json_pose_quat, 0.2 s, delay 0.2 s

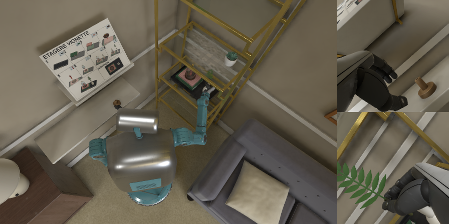R 608 -587 921, 100 6 5, 6 -98 -17, 4, tips 14 34 125, 21 51 126, 4 56 125. L 441 145 885, 65 37 -66, -57 -34 -75, 42, tips 15 -18 125, 21 -75 126, 4 -76 125. Base. Camera -242 -48 2169, 43 -12 -89, -16 -99 5
{"right": {"position": [0.608, -0.587, 0.921], "rotation": [0.083, -0.689, 0.040, -0.719], "gripper": 0.004, "thumb": [0.014, 0.034, 0.125], "index": [0.021, 0.051, 0.126], "middle": [0.004, 0.056, 0.125]}, "left": {"position": [0.441, 0.145, 0.885], "rotation": [0.354, -0.791, 0.455, -0.207], "gripper": 0.042, "thumb": [0.015, -0.018, 0.125], "index": [0.021, -0.075, 0.126], "middle": [0.004, -0.076, 0.125]}, "base": [0.000, 0.000, 0.000]}

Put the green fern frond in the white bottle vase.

{"right": {"position": [0.607, -0.610, 0.919], "rotation": [0.059, -0.687, 0.063, -0.721], "gripper": 0.000, "thumb": [0.017, 0.043, 0.123], "index": [0.020, 0.050, 0.125], "middle": [0.004, 0.055, 0.124]}, "left": {"position": [0.442, 0.145, 0.885], "index": [0.021, -0.076, 0.126]}}
